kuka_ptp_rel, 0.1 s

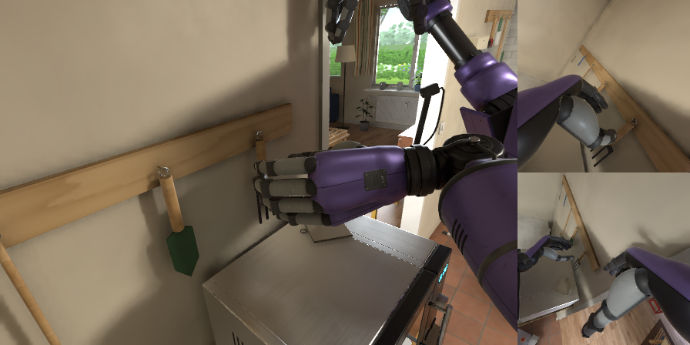R joints 155 41 -94 104 -67 99 -117, 509 -240 505, 0 0 -100, 100 0 0, 168, tips 26 -19 216, 37 182 218, 7 183 219, -22 184 213, -49 181 180. L joints 84 27 -77 127 7 -91 157, 776 -24 257, 66 -72 -21, -75 -66 -8, 70, tips 26 -34 218, 36 -130 219, 7 -130 219, -22 -131 213, -48 -134 191. Torso joints 637. Camera 792 539 501, 5 -91 -42, -100 -2 -9

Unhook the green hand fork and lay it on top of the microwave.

R: PTP_REL {A1 0.01, A2 -0.05, A3 0.01, A4 -0.01, A5 0.01, A6 0.00, A7 0.03}
L: PTP_REL {A1 -2.96, A2 -1.73, A3 0.84, A4 -0.53, A5 -3.88, A6 -0.77, A7 0.57}
L: GRIP(70.4)
